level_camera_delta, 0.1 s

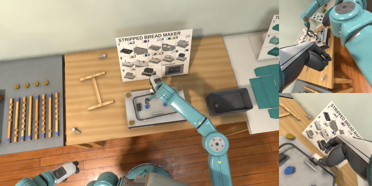R 75 1021 373, 0 100 0, -22 0 98, 30, tips 15 24 124, 24 70 126, 7 69 125. L -286 931 -42, -1 100 0, -76 0 -65, 0, tips 15 -49 117, 27 -52 126, 4 -48 124. Base. Camera 1195, 0 95 32, 100 0 0

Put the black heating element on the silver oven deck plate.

R499501501501500500500t500500500i500500500m500500500 L500500500500500500504t494516504i500500501m500496503 B500500500
